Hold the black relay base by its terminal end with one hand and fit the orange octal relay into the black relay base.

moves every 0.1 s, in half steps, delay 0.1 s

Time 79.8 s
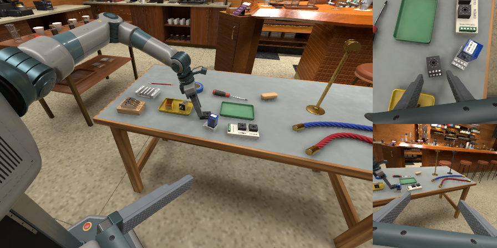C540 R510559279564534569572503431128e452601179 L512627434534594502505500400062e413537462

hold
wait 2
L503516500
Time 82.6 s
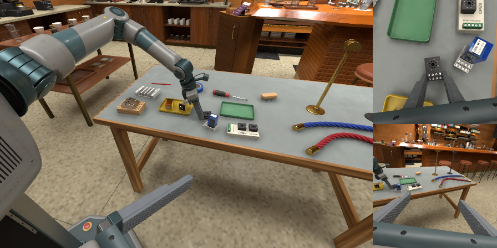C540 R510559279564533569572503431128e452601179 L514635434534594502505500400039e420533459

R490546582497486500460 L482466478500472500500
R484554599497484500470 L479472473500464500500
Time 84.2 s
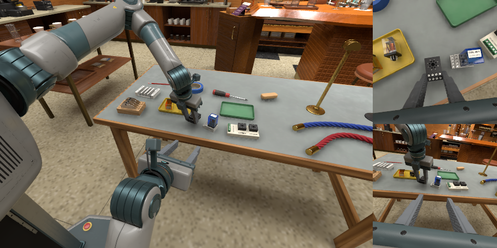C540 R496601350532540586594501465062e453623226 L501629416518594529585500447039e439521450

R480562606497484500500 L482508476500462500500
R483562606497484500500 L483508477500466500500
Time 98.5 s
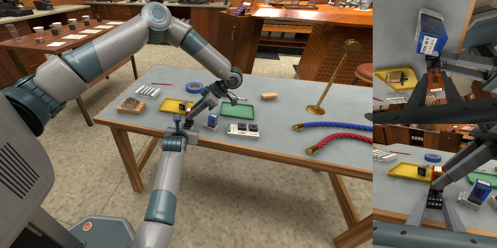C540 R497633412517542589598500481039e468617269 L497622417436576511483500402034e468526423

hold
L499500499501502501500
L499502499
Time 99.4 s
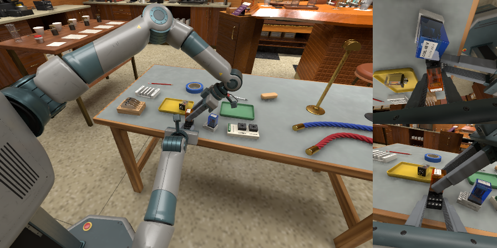C540 R497633412517542589598500481039e468617269 L497624417436576512482500402034e469527423

L499510499
hold
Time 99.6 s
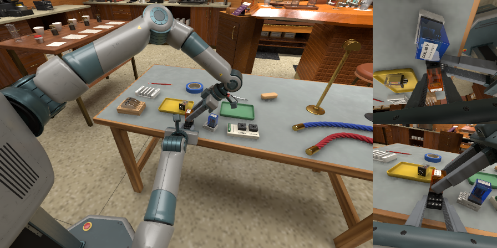C540 R497633412518542589598500481039e467617269 L497625417436576512482501402034e469527422

hold
hold
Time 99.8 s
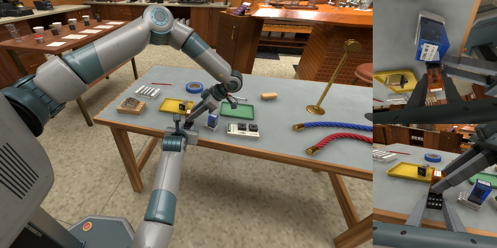C540 R497633412518542589598500481039e467617269 L497625417436576512482501402034e469528422

L497510500
L497516500500500497500
L499520499499500496500
L499526499
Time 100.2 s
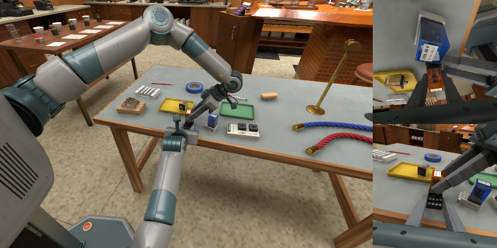C540 R497633412518542589598500481039e467617269 L497625417436576512482501402034e469528422

L499528499
L497530500499500496500
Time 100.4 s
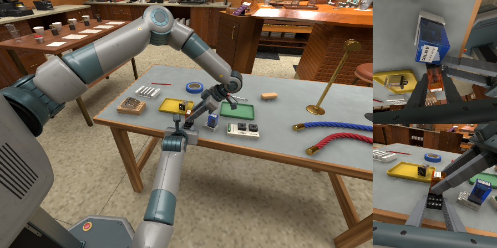C540 R497633412518542589598500481039e467617270 L497626417436576512482501402034e470528422

L497526500
L497526500500500494500
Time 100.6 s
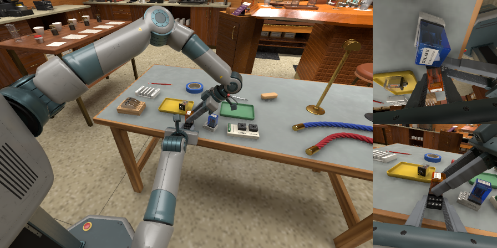C540 R497633412518542589598500481039e467617270 L497627417436576512482500402035e470529422

hold
hold
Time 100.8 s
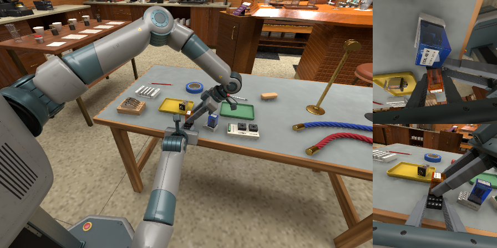C540 R497633412518542589598500481039e467617270 L497627417437577512482500402034e470529422

hold
R497500500 L494512500501500499500
L494504500
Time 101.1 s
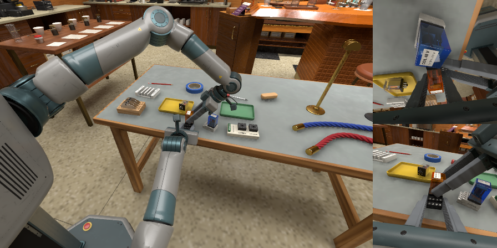C540 R497633412518542589598500480039e467617270 L497628417437577512482500402034e470529422

R497502500 L494498500500500500500
R499504499 L494492500501500501500
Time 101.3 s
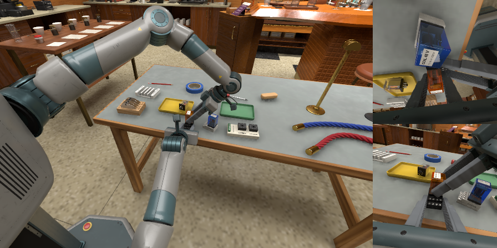C540 R497633412518542589598500480039e467618269 L497628417437577512482500402034e469529422

L496488499
R497506497 L496484499
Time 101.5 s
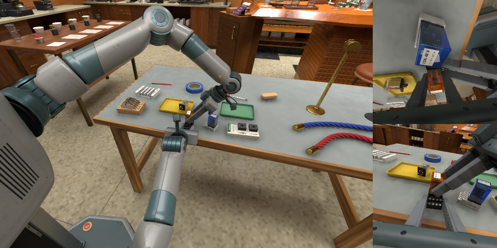C540 R497633412518542589598500481039e467618269 L497628418437577512482501402034e469528423

L496484496500500503500
hold
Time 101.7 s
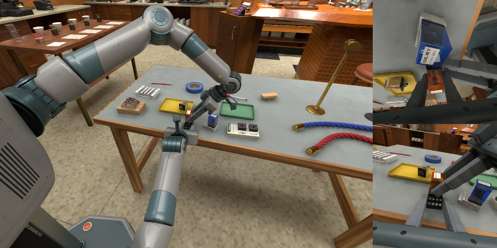C540 R497633412517541590598500481039e467618269 L497627418437577512482501402034e469528423

L497488497
hold
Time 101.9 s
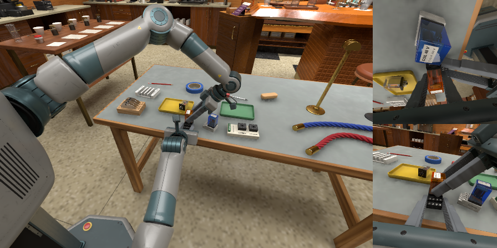C540 R497632412517540590598500481039e467618269 L497627417437577512482501402034e469527423

hold
R500508497 L499500499
R500506497 L499508499499500501519
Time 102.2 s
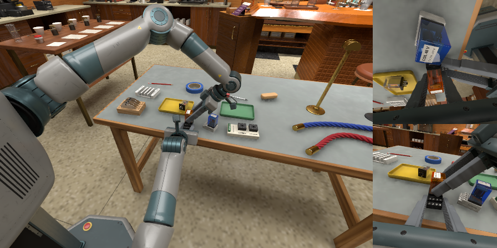C540 R497632412517540590598500481039e467618269 L497627418437577512482501402034e469527423

R500504497 L499510499
hold
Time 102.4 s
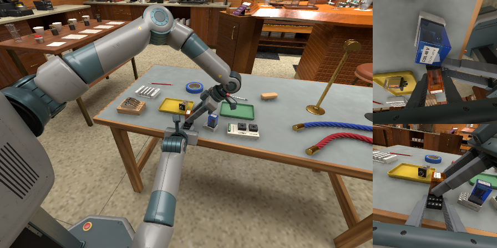C540 R497632412517541590598500481039e467618269 L497627417437577512482501402034e469528423

R500498497500500500500
R500498497500500500522 L500496497
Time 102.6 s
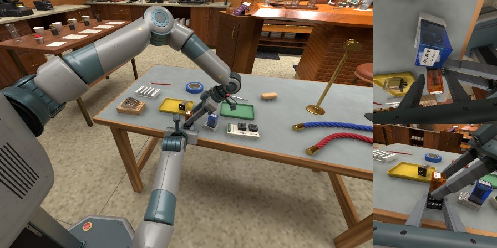C540 R497633412517542589598500481039e467617269 L497628418437577512482500402053e469529423

L514478495
R497496494 L533454493e516500479
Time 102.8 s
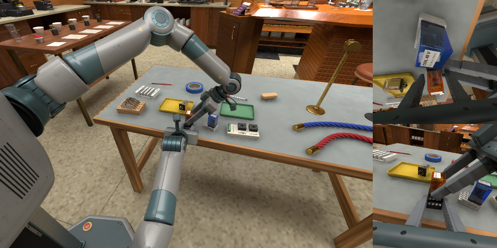C540 R497633412517542589598500481041e468617269 L497628418437577512482500402053e469529422

R492484474 L550428494e520494469
R487472446 L557410498e522490465
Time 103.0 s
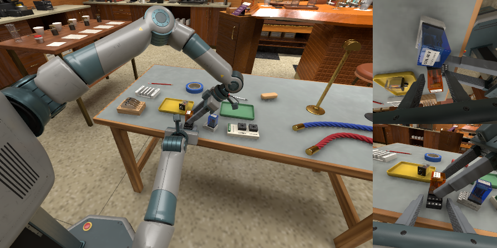C540 R497633411517543589598500481061e468617269 L500625417437576512482500402053e470528421

R483454419 L551404506
R482440406 L539408515
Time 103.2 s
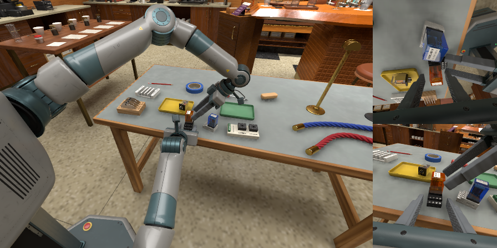C540 R496631408517543589598500481061e468618266 L505618417437577511482500402053e472527418

R480432411 L529420519
R481430420 L521434519
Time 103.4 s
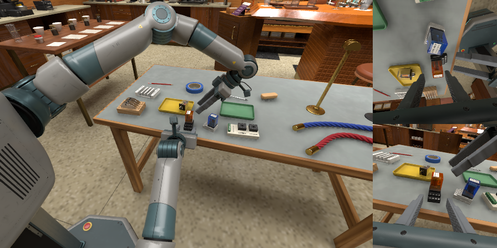C540 R495626400518542589598500480061e470619258 L509610418437577511482500402053e472525416

R484436435 L513458513
R487446446
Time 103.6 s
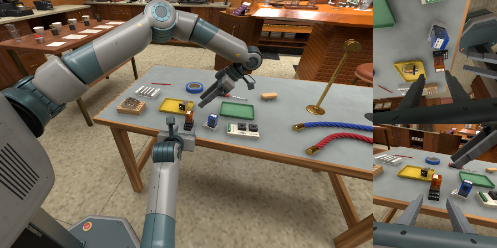C540 R493620392518542589598500480061e472618252 L511603420437577511482500402053e473523415

R492464466 L500492500
R495480483
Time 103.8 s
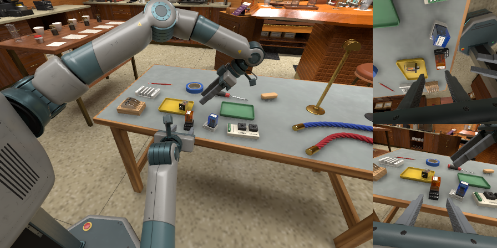C540 R493617388518542589598500480061e473617248 L512601421437577511482500402053e473523414

hold
hold
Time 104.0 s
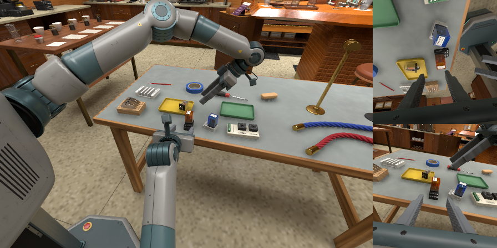C540 R492614385518543589598500481061e474616247 L512601421437577512482500402053e473523414

hold
hold
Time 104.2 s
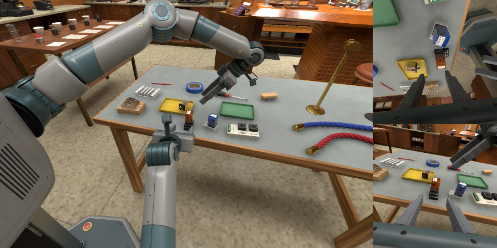C540 R492613385517543589598500481061e474616247 L512601421437577512482500402053e473523414

hold
hold
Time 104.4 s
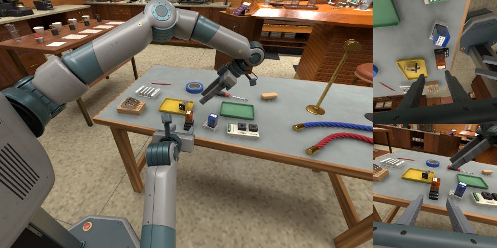C540 R492613385517543589598500481061e474616247 L512601421437577512482500402053e473523414

hold
hold
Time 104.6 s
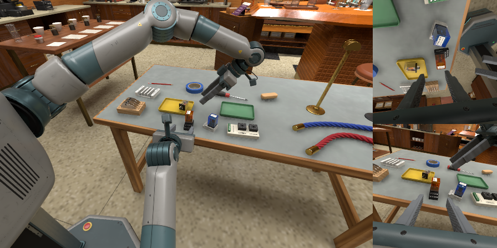C540 R492613385517543589598500481061e474616247 L512601421437577512482500402053e473523414

hold
hold
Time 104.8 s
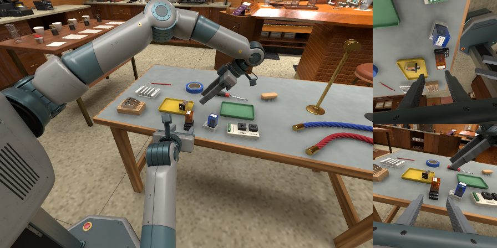C540 R492613385517543589598500481061e474616247 L512601421437577512482500402053e473523414

done
